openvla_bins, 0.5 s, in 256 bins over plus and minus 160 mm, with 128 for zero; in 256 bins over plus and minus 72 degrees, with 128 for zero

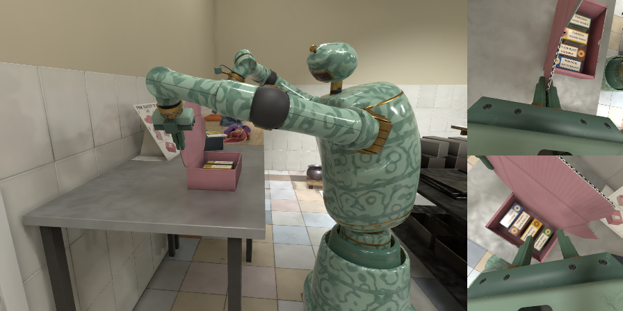R -55 -164 989, -46 88 12, -63 -42 65, 47. L -165 -32 801, 6 74 67, 99 2 -11, 2. Base. Camera 1131, 0 -97 -25

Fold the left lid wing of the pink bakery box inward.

85 71 95 177 80 137 108 128 128 128 128 128 128 0 128 128 128
